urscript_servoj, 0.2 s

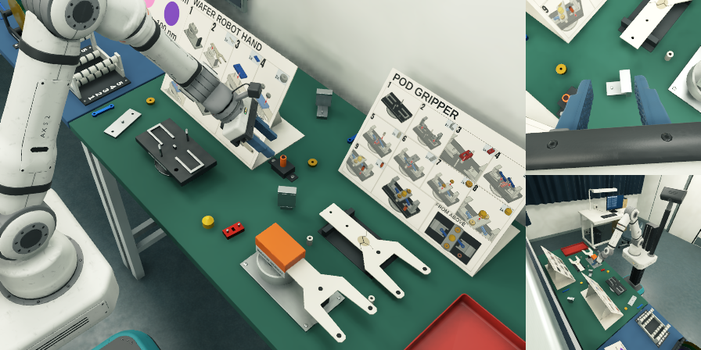R joints -6 26 122 -85 31 -52, 597 -55 204, 46 -46 -75, -72 -70 -1, 42. Torso joints 605. Base. Camera 25 -741 1142, 41 51 -76, 78 -63 0
servoj([-0.1101, 0.4537, 2.1350, -1.4792, 0.5396, -0.9030])
rq_move(157)
set_torso([0.605])
set_base([0.000, 0.000, 0.0000])

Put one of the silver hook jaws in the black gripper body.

servoj([-0.0792, 0.5571, 2.0893, -1.5190, 0.4812, -0.8745])
set_base([0.000, 0.000, -0.0002])
